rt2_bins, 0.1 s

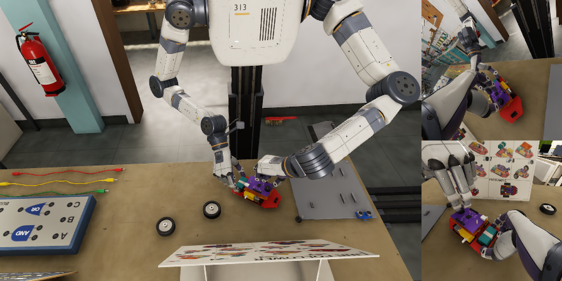R 381 -60 24, 17 51 -84, 96 -27 3, 33, tips 21 15 124, 16 83 125, 6 44 73, -10 40 65, -22 40 58. L 433 27 95, -1 -9 -100, 69 72 -7, 25, tips 15 -27 124, 24 -66 126, 7 -67 125, -10 -40 66, -21 -39 59. Base. Camera 932 -108 771, -72 -5 -70, -1 100 -7

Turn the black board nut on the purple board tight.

0 128 128 128 128 128 128 171 128 128 128 128 128 128 128 128 128 128 128 128 128 128 128 129 128 128 127 126 148 188 128 128 128 128 128 128 128 128 128 128 128 128 128 128 128 128 128 128
